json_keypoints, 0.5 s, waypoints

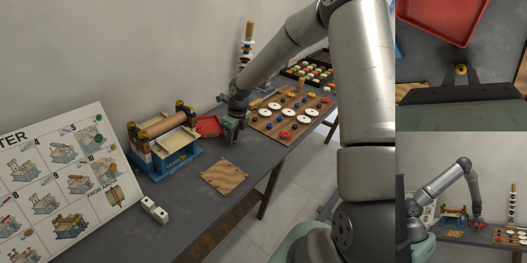R 478 -277 15, 0 0 -100, 0 -100 0, 25. Base. Camera 111 284 569, 55 -56 -62, -70 -72 2
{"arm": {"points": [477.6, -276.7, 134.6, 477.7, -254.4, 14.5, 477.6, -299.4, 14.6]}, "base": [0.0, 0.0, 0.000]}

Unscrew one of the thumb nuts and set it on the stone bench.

{"arm": {"points": [477.6, -276.7, 134.5, 477.7, -248.9, 14.5, 477.5, -304.8, 14.6]}, "base": [0.0, 0.4, 0.000]}
